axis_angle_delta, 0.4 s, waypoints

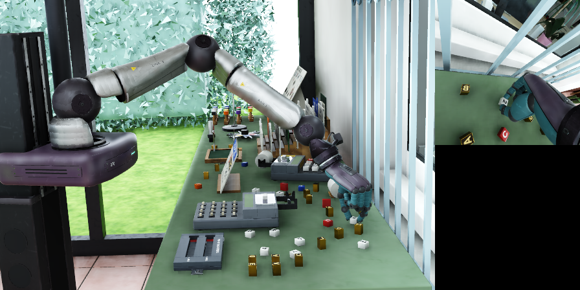R 712 128 26, 0 0 -100, 93 -37 0, 6, tips 15 29 124, 16 58 125, 6 44 71, -10 40 63, -21 40 57. Base. Camera 754 -1246 501, -26 94 -21, 97 26 -5

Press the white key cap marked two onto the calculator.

position: -4.3 -0.4 5.3; rotation: 0.07 0.02 1.00 13.2; gripper: 0.0; thumb: 0.1 1.2 -0.3; index: 0.2 -1.0 -0.3; middle: 0.0 0.0 -0.5; ring: 0.0 0.0 -0.5; little: 0.0 0.1 -0.3
base: 0.0 0.0 0.0
